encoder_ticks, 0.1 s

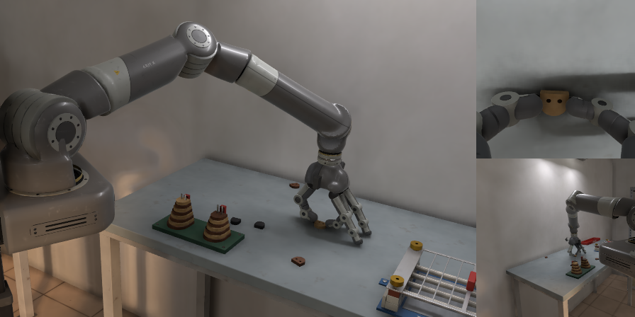R joints -22 71 -48 70 33 72 19, 740 -37 10, 0 0 -100, 36 -93 0, 24, tips 0 -26 158, 30 114 165, 0 21 160, -30 116 165. Torso joints 791. Base. Camera -145 -922 638, 53 77 -35, 83 -55 5
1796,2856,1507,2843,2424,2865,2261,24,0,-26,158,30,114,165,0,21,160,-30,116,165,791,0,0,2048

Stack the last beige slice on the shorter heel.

1784,2823,1500,2870,2408,2875,2255,9,0,-21,156,30,108,169,0,11,156,-30,112,167,791,0,0,2048
